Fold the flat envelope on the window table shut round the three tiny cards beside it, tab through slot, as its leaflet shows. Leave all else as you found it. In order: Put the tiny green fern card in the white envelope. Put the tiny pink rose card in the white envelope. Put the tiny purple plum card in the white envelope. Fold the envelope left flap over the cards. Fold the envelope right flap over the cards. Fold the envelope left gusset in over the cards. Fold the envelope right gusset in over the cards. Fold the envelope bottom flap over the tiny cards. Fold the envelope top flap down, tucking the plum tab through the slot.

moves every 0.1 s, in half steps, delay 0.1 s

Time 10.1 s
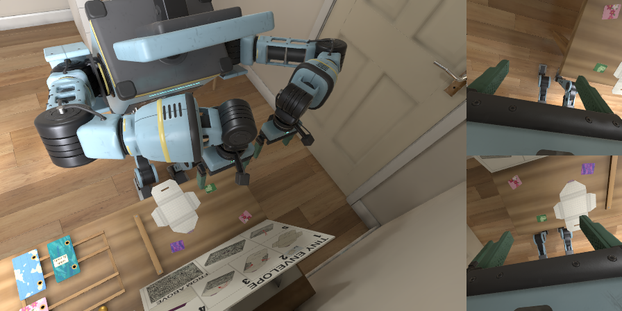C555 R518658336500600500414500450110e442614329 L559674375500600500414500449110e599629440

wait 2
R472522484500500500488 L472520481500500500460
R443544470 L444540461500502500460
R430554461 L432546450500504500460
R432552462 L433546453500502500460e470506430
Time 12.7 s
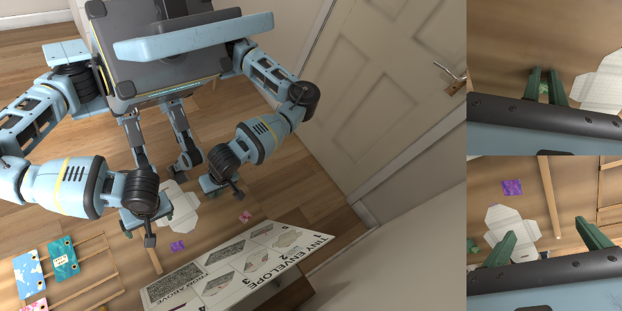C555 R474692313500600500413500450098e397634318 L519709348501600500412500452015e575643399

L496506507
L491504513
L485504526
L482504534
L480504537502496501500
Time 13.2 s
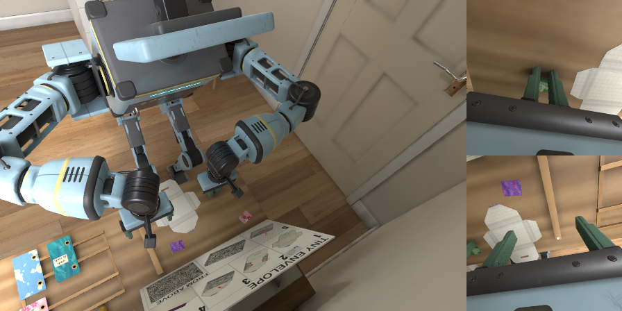C555 R474692313500600500413500450098e397634318 L517709351501600500412500452014e576642400

L480504537502494501500
L488504526
R500500500
hold
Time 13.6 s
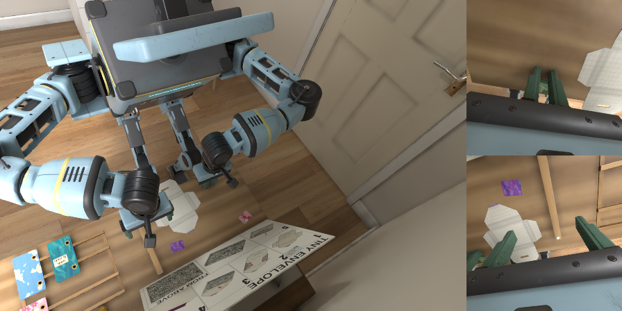C555 R474692313500600500413500450098e397634318 L514709357501600500413500450014e577642400

hold
L497504508
L495504511
L492504512
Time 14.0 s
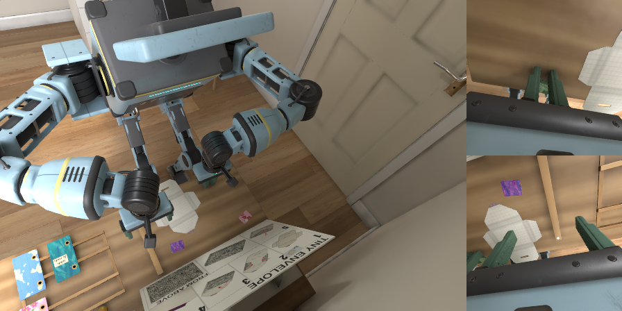C555 R474692312500600500413500450098e397634318 L514709358501600500413500450014e577642400

L492504512
L493504510
L496504509
L498504506
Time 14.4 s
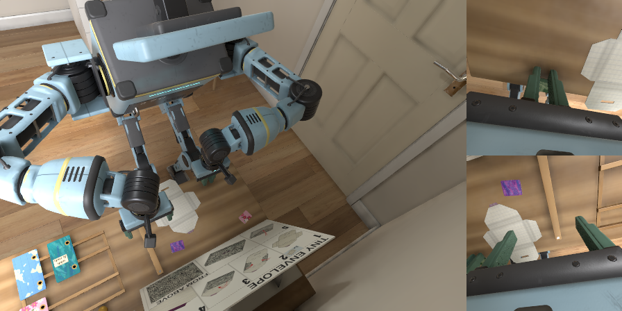C555 R474692313500600500413500450098e397634318 L513709360501600500413500450014e577642400

L498502503
L500496500
L502490497
L503490495
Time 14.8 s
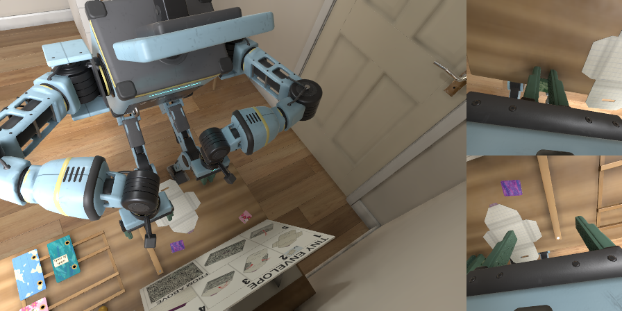C555 R474692313500600500413500450098e397634318 L513709360500600500413500450014e577642400

hold
hold
L493498514500500500537
L484498528e497488501
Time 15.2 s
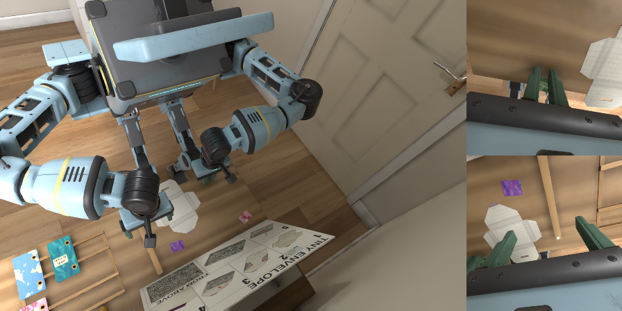C555 R474692313500600500413500450098e397634318 L512708361500600500413500450027e577641401

L481500533
L481502533
L484506528
L490506519
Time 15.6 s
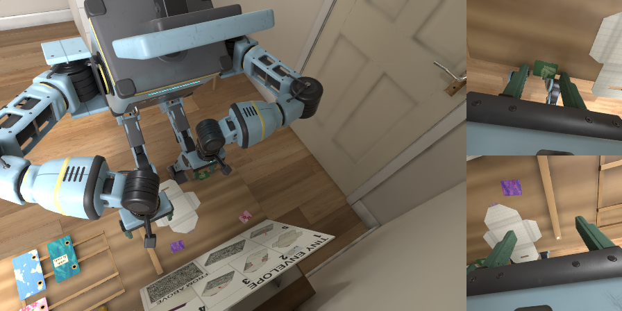C555 R474692313500600500413500450098e397633318 L508708367500600500413500450051e577640401

L494510513
L498512503
hold
L500502500
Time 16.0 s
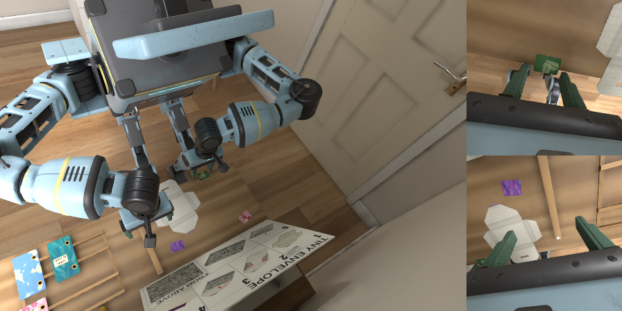C555 R474692313500600500413500450098e397633318 L507710369500600500413500450051e576641400

hold
hold
L500500500500500500497
L500500500500500500496
L500500500500500500497
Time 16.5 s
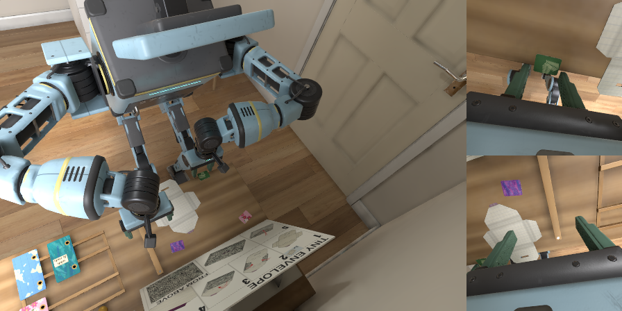C555 R474692313500600500413500450098e397633318 L507710369500600500413500450047e576641400

hold
L500500500500500500497
hold
L500500500500500500497
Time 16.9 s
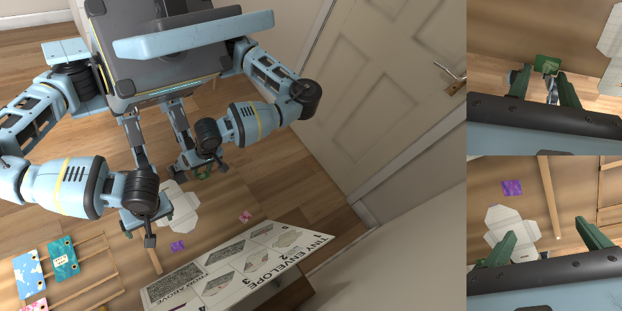C555 R474692313500600500413500450098e397633318 L507710369500600500413500450042e576641400

hold
L500500500500500500497
hold
hold
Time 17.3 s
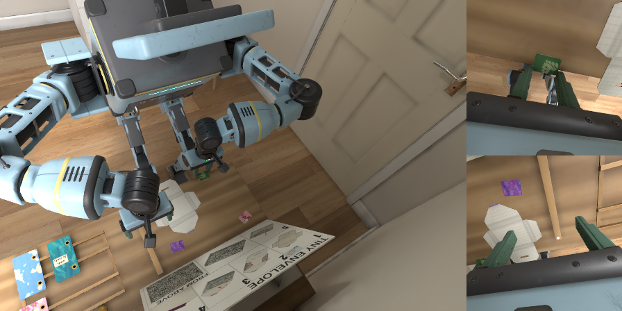C555 R474692313500600500413500450098e397633318 L507710369500600500413500450038e576641400

hold
L501474498
R506502502 L505448496
R528506512500496500500 L524442485
R555512522500494500500 L548454472
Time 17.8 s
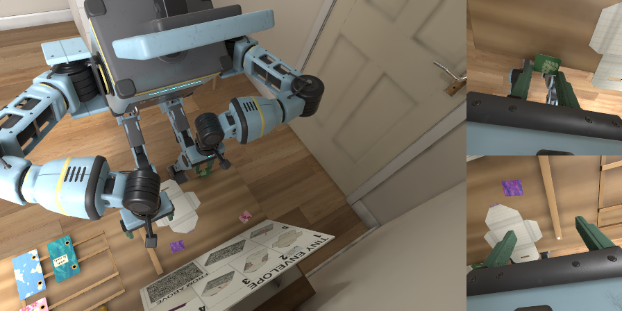C555 R478693314500600500414500449098e399633318 L511700366500600500413500450038e578637402

R569516529500494500500 L569472457
R571516530500494500500 L581486450
R568516528498492499500e569498498 L583492447e526500527
R563520525498494499500 L584492445e519498522
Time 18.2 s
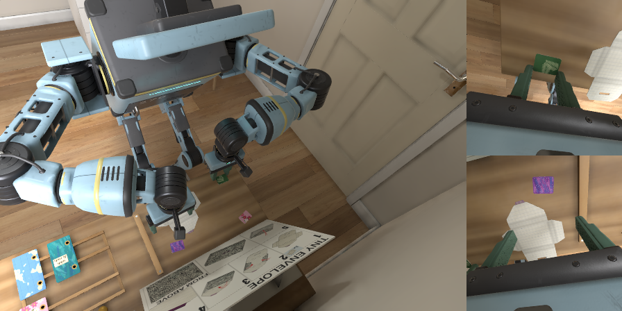C555 R493697320500600500417500444098e415634317 L528697356500600500413500450038e584636408

R544534517500496500500 L587490445498500499500e513500516
R522546510 L586492447e511506512
R508532503 L584492445e506504506
L578492451
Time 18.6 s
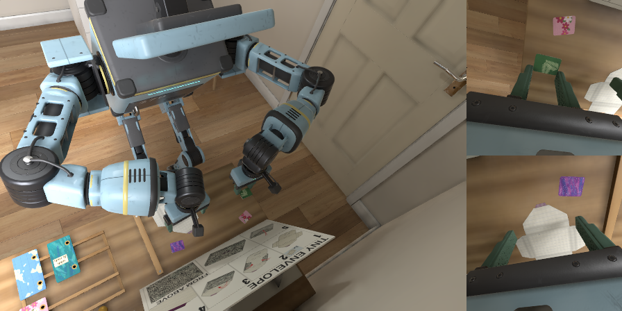C555 R498704322499600500418500443098e422637317 L545695345500600500413500450038e586637411

L549494470
hold
hold
hold
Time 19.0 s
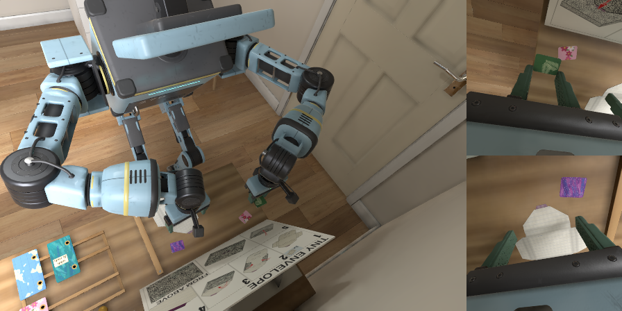C555 R498704322500600500418500443098e422637317 L551694342500600500413500450038e586637411

L500500500
hold
R496510502
R493528507
R492538509
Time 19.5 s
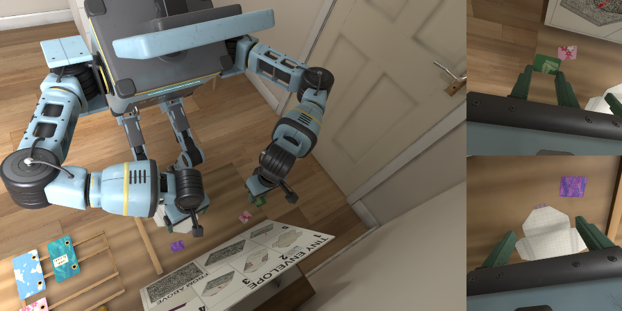C555 R497708323500600500418500443098e421638316 L551694342500600500413500450038e586637411

R494532506
R494518506
R493506510
R486504517500504500500
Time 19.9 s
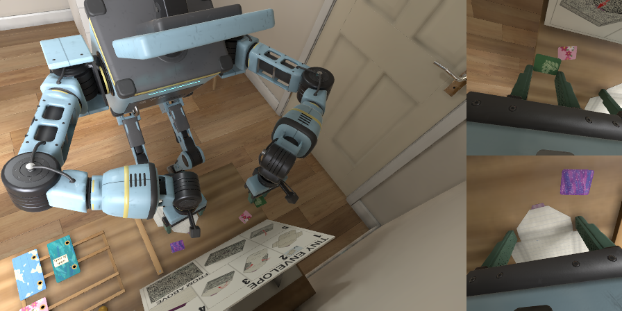C555 R496711325500600499417500444098e420640316 L551694341500600500413500450038e586637411

R478504522500512500500
R478504522502514501500
R486504517502508501500
R494498508
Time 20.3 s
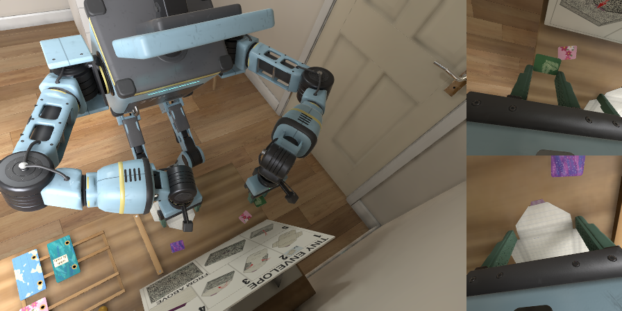C555 R492711328500600500414500450098e418640316 L551694342500600500413500450038e586637411

R500488500
R502484497
hold
hold
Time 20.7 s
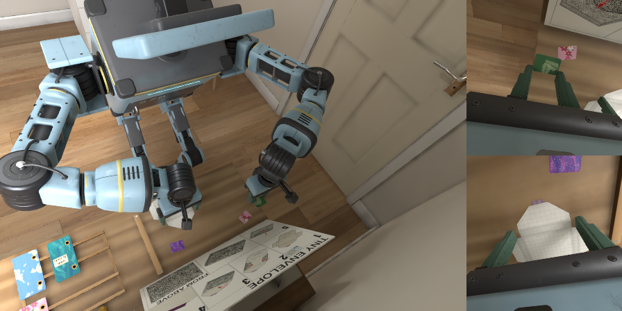C555 R492709328500600500414500450098e417639316 L551694342500600500413500450038e586637411

hold
R478500536500500500506
R456498574e476486501
R447498587
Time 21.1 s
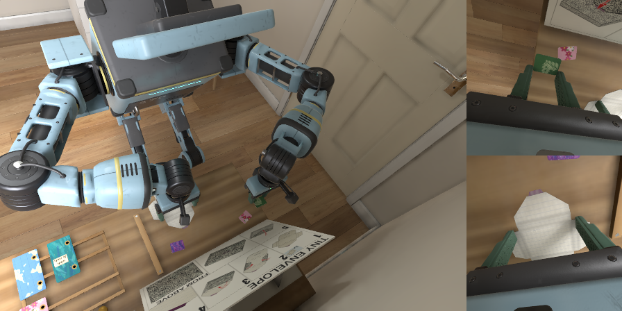C555 R488708336500600500414500450098e415638316 L551695341500600500413500450038e586638411

R448500586
R458506571
R469512551
R483518529
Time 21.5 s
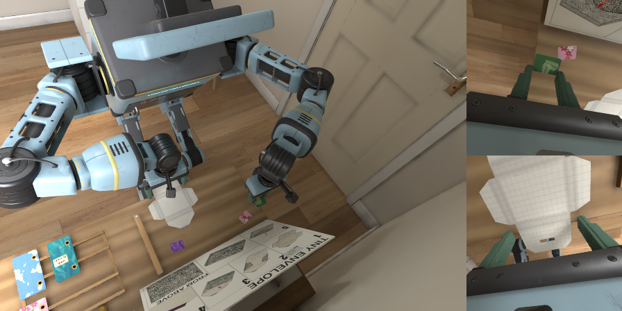C555 R479709352500600500414500450104e412638316 L551694342500600500413500450038e586638411

R494518513
R498512503
hold
hold
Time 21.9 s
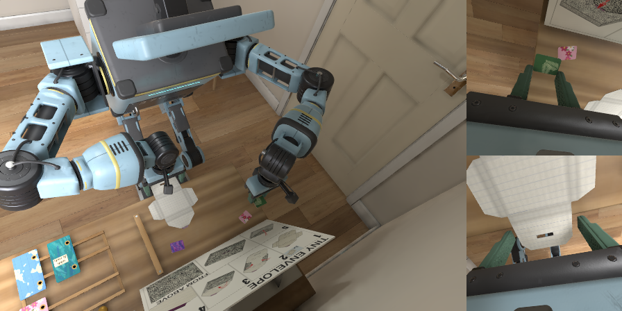C555 R478712353500600500414500450104e412640316 L551694342500600500413500450038e586638411

hold
R500500500500500500495
hold
R500500500500500500495
hold
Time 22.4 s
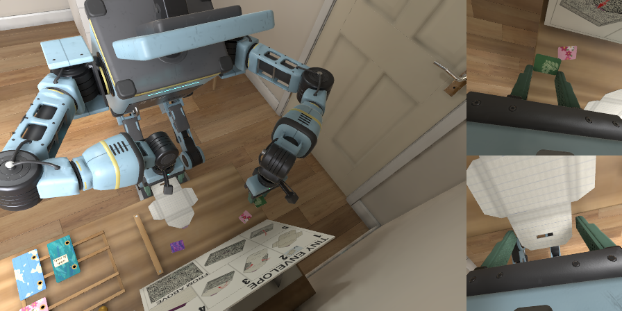C555 R478712353500600500414500450094e412640316 L551694342500600500413500450038e586638411

R500500500500500500495
hold
R500500500500500500495
hold
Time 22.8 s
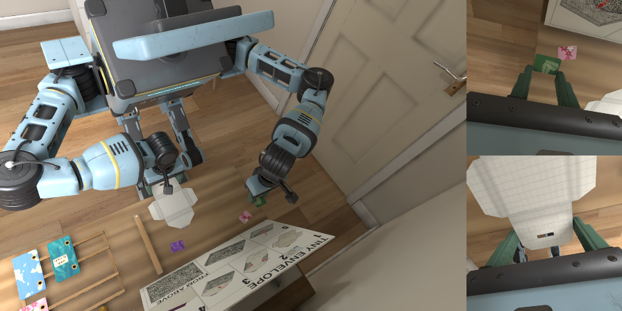C555 R478712353500600500414500450087e412640316 L551694342500600500413500450038e586638411

R500500500500500500495
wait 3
R500494500498500503500
R500486500493500510500
R500478500484500528500e571462509
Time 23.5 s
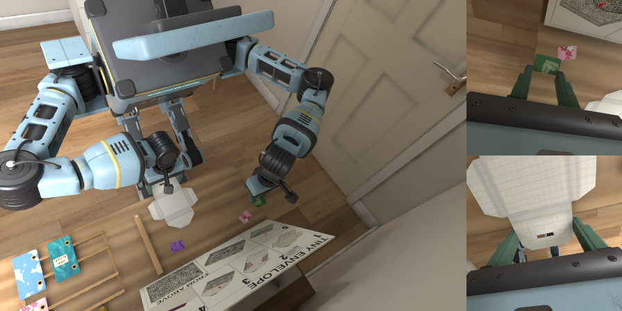C555 R478711353497600498414496450087e415638316 L551694341500600500413500450038e586638411

R498472499472500546500e617450522
R500470500466502554500e635458535
R503474502467502557500e635466546
R505476503468500556500e633460564
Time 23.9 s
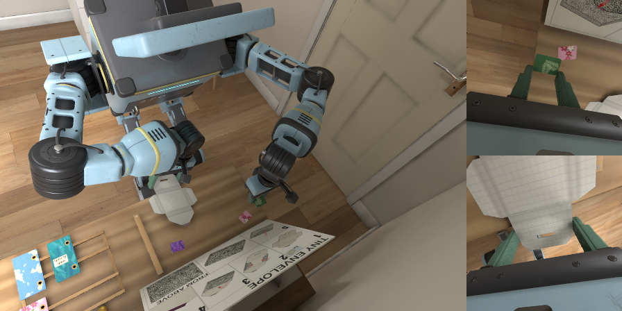C555 R478705353460589477423454456087e442629323 L551695342500600500413500450038e586637411

R507480507468500556500e627456580
R509484508466500554500e623478589
R512488508469500551500e602508577
R508494506482500531500e560516547
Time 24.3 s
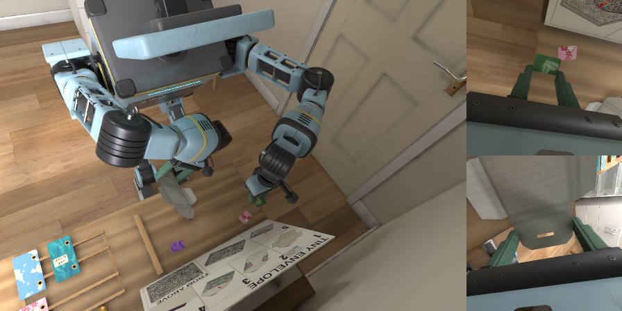C555 R480701355428555458452416473087e467625340 L551695342500600500413500450038e586637411

R502500501496500507500
R493506496514500476500
R490512493528500454500
R498512499535500444500
